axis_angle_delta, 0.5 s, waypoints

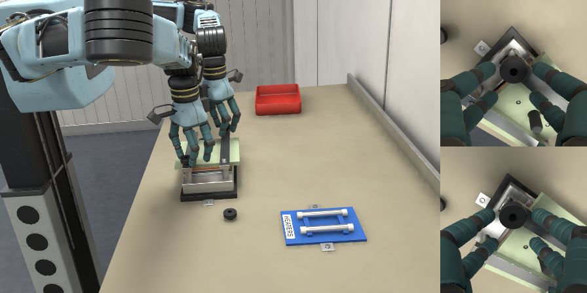R 325 -118 100, 0 0 -100, -58 81 0, 37, tips 19 -27 131, 19 27 131, -19 26 131, -19 -26 131. L 380 35 100, 0 0 -100, 71 -71 0, 37, tips 19 27 131, 19 -26 131, -19 -26 131, -19 26 131. Base. Camera 459 -1001 530, -7 90 -42, 99 4 -9

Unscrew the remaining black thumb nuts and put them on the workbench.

right position: -0.2 -2.4 -0.1; rotation: 0.00 0.00 -1.00 78.2; gripper: 3.7; thumb: 0.0 0.0 0.0; index: 0.0 0.0 0.0; middle: 0.0 0.0 0.0; ring: 0.0 0.0 0.0
left position: -0.3 2.3 0.0; rotation: 0.00 0.00 -1.00 78.0; gripper: 3.7; thumb: 0.0 0.0 0.0; index: 0.0 0.0 0.0; middle: 0.0 0.0 0.0; ring: 0.0 0.0 0.0
base: 0.0 0.0 0.0
